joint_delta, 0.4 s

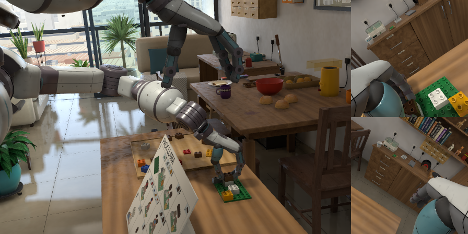R joints 18 123 23 118 103 -59 43, 600 -348 508, 0 0 -100, 100 0 0, 119, tips 21 -14 152, 30 130 154, 6 130 155. L joints 99 39 -94 98 43 -62 70, 796 87 48, 0 -2 -100, -100 6 0, 26, tips 21 -34 153, 33 -81 154, 9 -80 154. Torso joints 485. Base. Camera 391 -1149 684, 17 94 -30, 98 -21 -7

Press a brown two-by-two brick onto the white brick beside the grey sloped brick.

Rt500500500 L500500500500505499498499t500501500i500499500 B500500500
